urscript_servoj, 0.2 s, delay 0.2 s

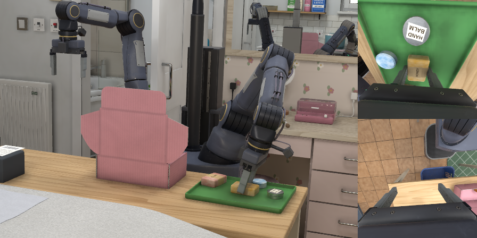R joints 29 -15 12 89 -16 99 -21, 275 -386 280, 0 0 -100, 0 100 0, 110. L joints 23 34 6 76 -10 69 -108, 514 347 27, -2 -26 -97, 100 -8 0, 49. Torso joints 435. Base. Camera 2134 716 567, -92 -33 -21, -34 94 3
servoj([0.5110, -0.2548, 0.2045, 1.5543, -0.2849, 1.7213, -0.3692]) # right
rq_move(0) # right
servoj([0.3931, 0.5976, 0.1133, 1.3324, -0.1688, 1.2121, -1.8896]) # left
rq_move(140) # left
set_torso([0.435])
set_base([0.000, 0.000, 0.0000])

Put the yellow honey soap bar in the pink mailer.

servoj([0.3429, 0.5291, 0.0994, 1.3466, -0.1433, 1.2353, -1.7311]) # left
rq_move(151) # left
set_base([0.000, 0.000, 0.0001])
